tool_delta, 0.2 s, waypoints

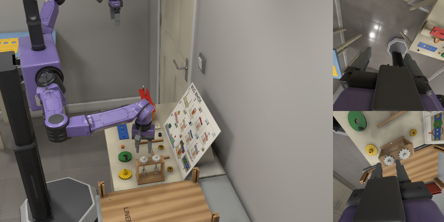R -72 1054 1209, 0 100 1, 100 0 -1, 41. L -278 794 2044, 0 100 0, 35 0 -94, 94. Base. Camera 1227, 2 57 82, 100 -3 0

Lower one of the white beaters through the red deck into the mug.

R491501516500500501500 L500500500 B500500500
